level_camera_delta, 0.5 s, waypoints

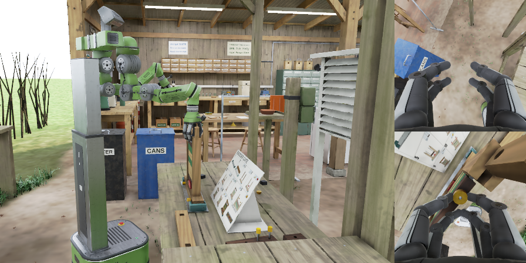R -22 334 1615, 0 100 0, -69 0 -72, 20, tips 19 -18 146, 18 19 146, -18 6 146, -18 -4 146. L -229 155 2643, 37 82 44, 48 23 -85, 37, tips 18 27 147, 18 -26 146, -18 -26 146, -18 26 146. Base. Camera 1364, 0 18 98, 100 -1 0

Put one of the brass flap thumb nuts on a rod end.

R515500505500608500485t499515494i500478491m500479489r500522488 L500500500500500500499t500499500i500501500m500501500r500500500 B500500500
